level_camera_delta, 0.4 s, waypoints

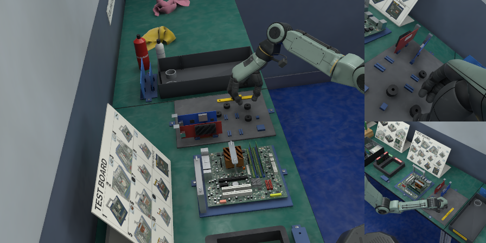R 116 942 1330, 0 100 0, -100 0 -5, 33, tips 20 30 149, 31 82 150, 8 82 150, -14 48 80. Base. Camera 991, -8 61 79, 99 12 0

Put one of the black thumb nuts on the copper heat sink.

R500528500500500500501t500500500i500500500r500500501 B500500500
